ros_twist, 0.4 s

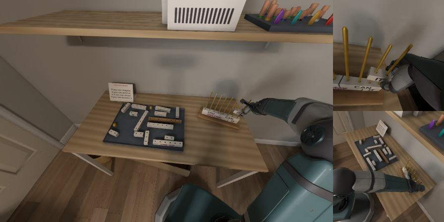R 671 86 881, 5 23 -97, 98 -21 0, 19, tips 15 28 124, 24 63 126, 6 62 125. Base. Head 35 49. Camera 4 218 1437, 54 38 -75, 58 -81 0

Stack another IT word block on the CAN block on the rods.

twist: {linear: {x: 0.000, y: 0.001, z: -0.057}, angular: {x: 0.00, y: 0.00, z: 0.00}}
gripper: {position: 0.004}
thumb: {thumb_x: 0.000, thumb_y: 0.000, thumb_z: 0.000}
index: {index_x: 0.000, index_y: 0.000, index_z: 0.000}
middle: {middle_x: 0.000, middle_y: 0.000, middle_z: 0.000}
cmd_vel: {linear: {x: 0.000, y: 0.000}, angular: {z: 0.000}}
head: {pan: 0.00, tilt: 0.00}
